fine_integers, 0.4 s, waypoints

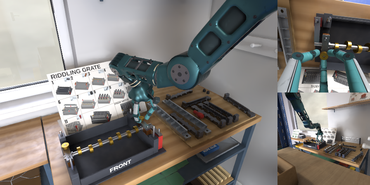R 427 203 110, 0 -1 -100, 8 100 -1, 25, tips 0 -22 152, 18 10 152, -18 10 153. Base. Camera -205 324 562, 87 -15 -46, -18 -98 -1
42673,20267,11019,-1185,-31386,97,2538,0,-2173,15235,1778,1026,15159,-1794,1036,15262,0,0,0

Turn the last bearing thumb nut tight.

42738,20328,10921,7172,-30606,-17,2857,0,-2209,15234,1900,1139,15249,-1966,1120,15247,-2,-1,3
